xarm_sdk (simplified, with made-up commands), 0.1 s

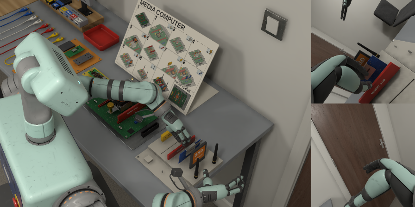R 440 -178 257, 72 60 -34, 67 -74 11, 81, tips 13 -10 103, 18 89 104, 3 90 105. L 491 110 67, 25 -28 -93, -23 91 -34, 14, tips 12 -27 104, 18 -53 105, 3 -53 105. Base. Camera -85 -733 1306, 34 61 -72, 88 -48 1
right.set_servo_cartesian([439.9, -177.8, 256.9, 161.8, -68.7, 59.3])
right.set_gripper_position(850)
right.move_thumb(12.6, -10.3, 103.3)
right.move_index(17.8, 89.0, 104.3)
right.move_middle(3.4, 89.6, 105.3)
left.set_servo_cartesian([490.9, 109.9, 67.3, -159.8, 9.2, -162.6])
left.set_gripper_position(143)
left.move_thumb(12.4, -26.7, 104.4)
left.move_index(17.9, -52.8, 105.2)
left.move_middle(3.4, -52.9, 105.1)
base.move(0.0, 0.0, 0.0)

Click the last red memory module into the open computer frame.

right.set_servo_cartesian([439.7, -177.3, 256.9, 161.7, -68.8, 59.4])
left.set_servo_cartesian([490.5, 109.9, 63.8, -159.8, 9.3, -162.5])
left.move_thumb(12.5, -26.5, 104.5)
left.move_index(17.9, -52.9, 105.2)
left.move_middle(3.4, -53.0, 105.1)
